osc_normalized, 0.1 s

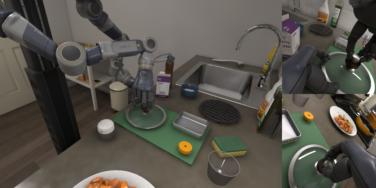R 517 89 85, 0 -1 -100, 47 -88 0, 18, tips 15 29 124, 24 61 125, 6 63 125, -10 40 64, -21 39 58. L 465 140 39, 57 -56 -60, -74 -67 -9, 65, tips 16 -7 124, 24 -87 125, 6 -87 125, -10 -40 66, -21 -39 60. Base. Camera 806 -384 461, -48 71 -52, 82 57 2

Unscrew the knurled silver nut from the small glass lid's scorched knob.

[0.000, 0.000, 0.000, -0.001, 0.001, 0.081, 0.95, 0.000, 0.000, 0.000, 0.001, -0.007, -0.001, 0.000, 0.000, 0.000, 0.000, 0.000, -0.013, -0.001, 0.007, -0.007, 0.000, 0.000, 0.000, 0.000, 0.000, 0.000, -0.34, 0.000, 0.000, 0.000, 0.000, 0.000, 0.000, 0.000, 0.000, 0.000, 0.000, 0.000, 0.000, 0.000, 0.000, 0.000, 0.000, 0.000, 0.000]
